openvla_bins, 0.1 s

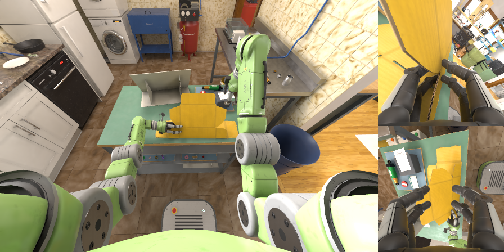R 202 -144 628, 1 37 93, -4 93 -37, 43, tips 18 -30 146, 18 30 146, -18 30 146, -18 -30 146. L -60 17 837, 96 12 25, 21 28 -94, 0, tips 19 7 146, 18 -7 146, -18 -7 146, -18 6 146. Base. Head 0 54. Camera 1559, 0 -58 -81

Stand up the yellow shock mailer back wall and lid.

113 127 128 128 128 128 88 128 128 128 128 128 128 128 128 128 128 128 128 128 129 125 141 133 129 0 128 128 128 128 128 128 128 128 128 128 128 128 128 128 128 128 128
